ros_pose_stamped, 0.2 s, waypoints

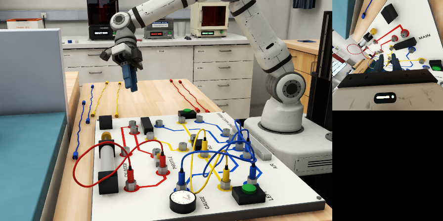R 620 78 156, -3 65 -76, -55 -65 -53, 22. Base. Camera 701 1074 402, -18 -93 -31, -98 19 0
pose: {position: {x: 0.6196, y: 0.0784, z: 0.1563}, orientation: {x: -0.901, y: 0.263, z: 0.115, w: 0.326}}
gripper: {position: 0.0221}
base: {forward: 0.0000, left: 0.0000, turn_left: 0.000}

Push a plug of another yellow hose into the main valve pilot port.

pose: {position: {x: 0.6289, y: 0.0282, z: 0.1398}, orientation: {x: -0.855, y: 0.370, z: 0.161, w: 0.325}}
base: {forward: 0.0001, left: 0.0000, turn_left: 0.000}
